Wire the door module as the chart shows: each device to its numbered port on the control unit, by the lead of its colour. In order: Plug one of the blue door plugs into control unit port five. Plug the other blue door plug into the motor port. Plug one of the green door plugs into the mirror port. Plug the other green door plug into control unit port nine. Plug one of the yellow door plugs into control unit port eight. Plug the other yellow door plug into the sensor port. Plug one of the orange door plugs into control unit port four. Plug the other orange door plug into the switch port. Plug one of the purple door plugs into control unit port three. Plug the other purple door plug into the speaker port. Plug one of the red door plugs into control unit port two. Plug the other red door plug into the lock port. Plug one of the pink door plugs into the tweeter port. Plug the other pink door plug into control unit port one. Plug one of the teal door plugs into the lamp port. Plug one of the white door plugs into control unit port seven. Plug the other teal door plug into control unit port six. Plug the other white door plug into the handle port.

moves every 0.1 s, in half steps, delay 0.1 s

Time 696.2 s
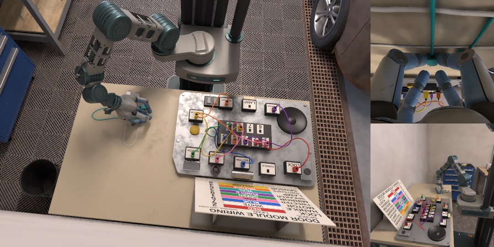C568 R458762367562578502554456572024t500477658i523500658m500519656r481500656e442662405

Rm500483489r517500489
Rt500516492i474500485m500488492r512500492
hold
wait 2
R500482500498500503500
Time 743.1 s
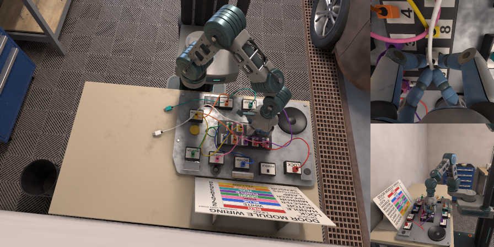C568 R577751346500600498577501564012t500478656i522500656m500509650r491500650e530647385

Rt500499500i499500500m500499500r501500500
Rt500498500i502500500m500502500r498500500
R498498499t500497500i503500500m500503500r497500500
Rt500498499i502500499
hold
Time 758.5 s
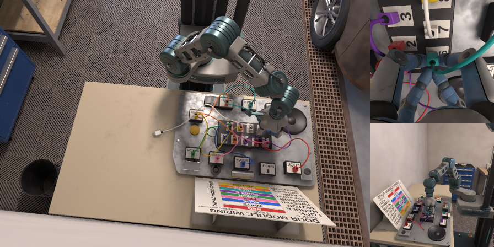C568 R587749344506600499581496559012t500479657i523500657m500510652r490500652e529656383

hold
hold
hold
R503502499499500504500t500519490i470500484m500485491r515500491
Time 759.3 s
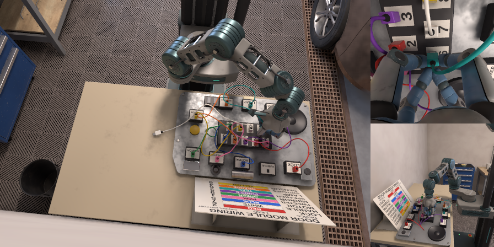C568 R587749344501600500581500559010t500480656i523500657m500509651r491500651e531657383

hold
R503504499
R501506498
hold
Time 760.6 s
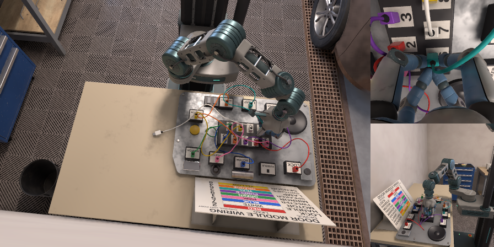C568 R587750344499600500581501559010t500480656i523500657m500509651r491500651e533658382

R499514497
R501516498
R499518497
R499520497
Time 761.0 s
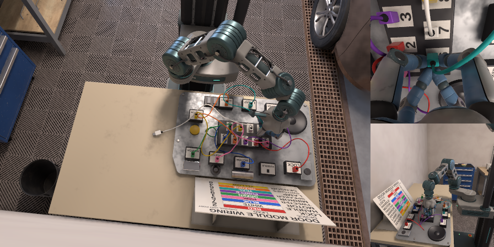C568 R587751344499600500581501559010t500480656i523500657m500509651r491500651e533658382

R499520497
hold
R498516499
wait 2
R499508497
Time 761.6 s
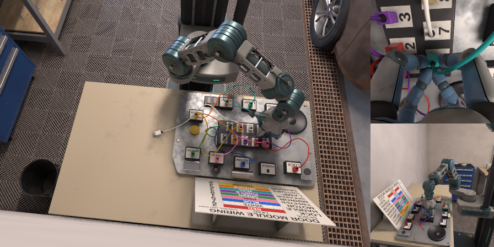C568 R587752344499600500581501559010t500480656i523500657m500509651r491500651e534658381

R499500497
R499498497
R499496497
hold
hold
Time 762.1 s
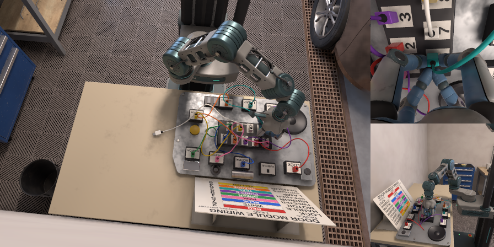C568 R587752344499600500581501559010t500480656i523500657m500509651r491500651e533658381

Rt500520489i467500480m500483488r517500488
Rt500509495i481500490m500497497r503500497
Rt500496500i499500498m500514504r486500504
R499496497t500491501i506500500m500520506r480500506
Rt500491502
Rt500493501i505500500
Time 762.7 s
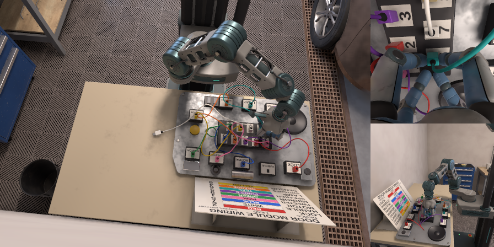C568 R587751344499600500581500559025t500475656i526500657m500519654r481500654e533658382

Rt500498500
Rt500501500i501500501
Rt500501500i499500500m500499500r501500500
Rt500503499i494500498m500494498r506500498
Rt500506498i491500497m500491497r510500497
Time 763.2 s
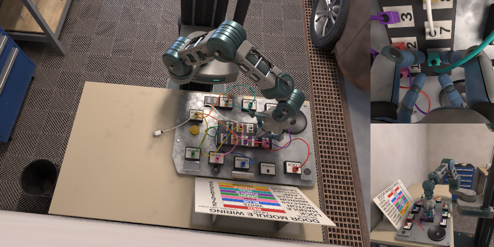C568 R587751344499600500581501559037t500471657i529500657m500527657r473500657e533658382

Rt500504499i493500498m500494498r507500498
R500500500t500501500i497500499m500499500r501500500
Rt500496501i503500501m500507502r492500502
R500496500t500492501i507500501m500511502r488500502
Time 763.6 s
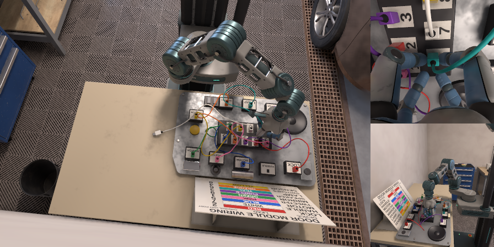C568 R587751344499600500581501559031t500474656i528500657m500524656r477500656e533658382

R500480500498500496500i508500501m500509502
R499456502496500492500i505500501
R493418503490502486500i501500500
R480392501486506481500
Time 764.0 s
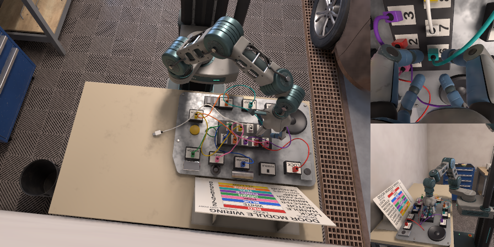C568 R587745344503600498581499559046t500467657i534500658m500532657r467500657e530656383

R440404502489526485500i499500500
R400434504494546488500m500499500
R384464503497562491500t500504499i493500498m500493498r506500498
R387480502498572492500t500503500i497500500m500498500r503500500
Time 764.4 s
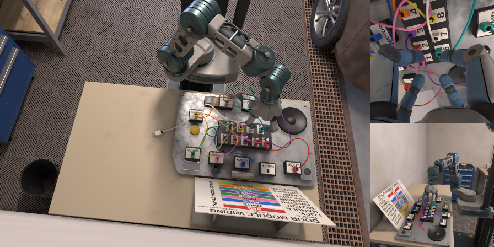C568 R573727344513598487592493538046t500467657i533500658m500532657r467500657e513647395

R394490502498576492500t500505499i492500498m500492498r508500498
R397494502497576491500t500499501i501500501m500501501r498500501
R396496503495574489500t500499501m500502501r498500501
R396498503494574491500i503500501m500504501
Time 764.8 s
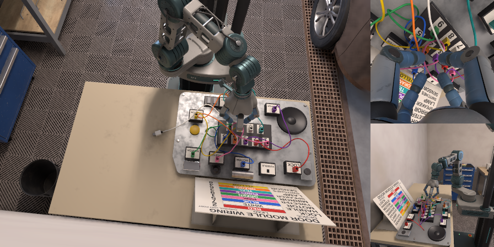C568 R547725345510597477596485478039t500470657i529500657m500528657r471500657e493643410

R397500504492574490500e456496560
R398502503492574487500
R397500504490574486500
R401500502489572488500
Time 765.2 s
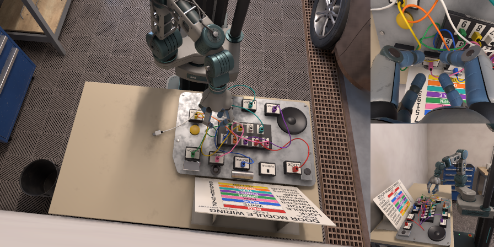C568 R528725346505595468574475438042t500469658i530500657m500530657r470500657e486642420

R404502502492572490500
R404504502493574493500
R403508499493574495500
R405514500495574497500
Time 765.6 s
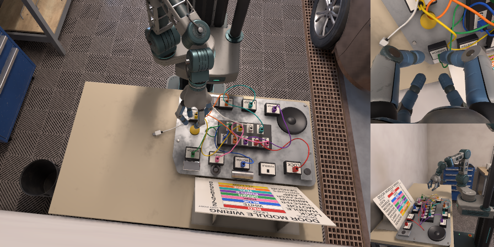C568 R504726346491592463524466409042t500469658i530500657m500530657r470500657e480642430

R404520502493576500500
R402532501494576505500
R405550500496572509500
R413566499500564514500
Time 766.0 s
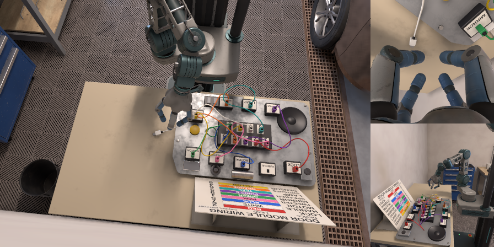C568 R483732346470591470474462411042t500469658i530500657m500530657r470500657e483642425

R433580498508544520500
R458584498515524520500
R480568498516510516500e537530426
R493546500512502511500
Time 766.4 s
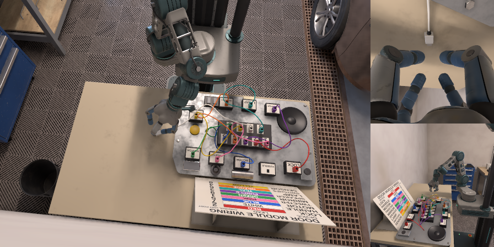C568 R473748346454588486459465416042t500469658i530500657m500530657r470500657e490647407

R499522502507498505500
hold
hold
R502500501
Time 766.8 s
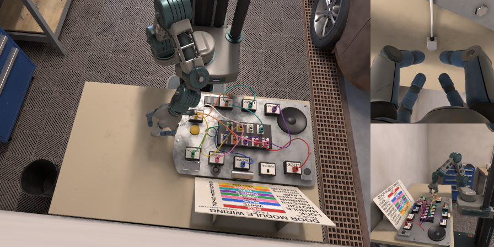C568 R472751346452587488460466415042t500469658i530500657m500530657r470500657e492648404

hold
R498508499
R491518499498500499500
R488528499
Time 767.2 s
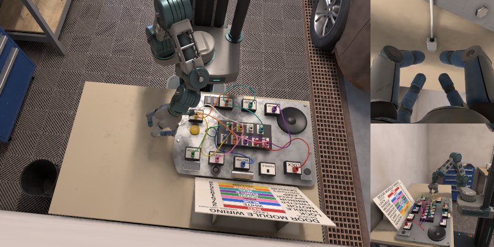C568 R472753346452587488460466415042t500469658i530500657m500530657r470500657e492649404

R492532502496500499500
R497532501
R500528500
R500522500
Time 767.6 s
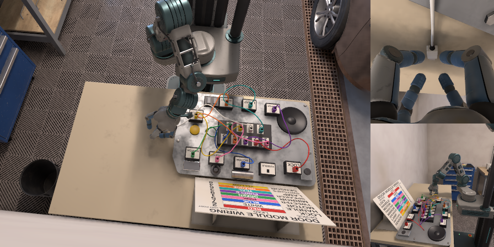C568 R471759346452587486460465415042t500469658i530500657m500530657r470500657e493650402

R502516501
R503510499t500512500i488500500m500488500r511500500
R504506501
R504504501t500512500i488500500m500488500r512500500
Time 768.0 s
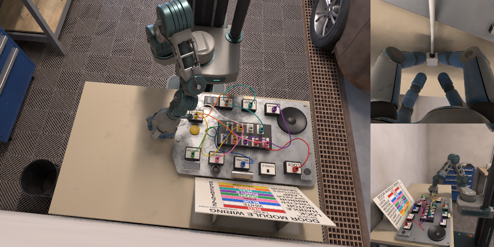C568 R471762346453587486460465415031t500475658i525500658m500525658r474500658e494652399

R504502501t500503497i494500496m500496497r503500497
R503504502t500510493i483500490m500488492r512500492
Rt500517489i474500483m500481486r519500487
Rt500518490i473500484m500481488r519500488
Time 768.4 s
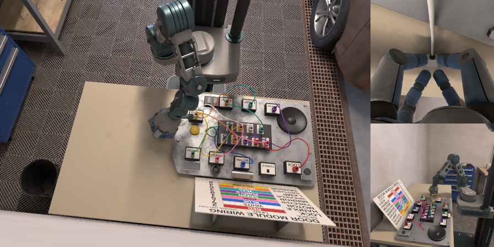C568 R472762347453587486460464415013t500478657i523500657m500510651r489500651e494652399

Ri473500484m500488492r512500492
hold
hold
R500486500497500498500
R500470500492500497500
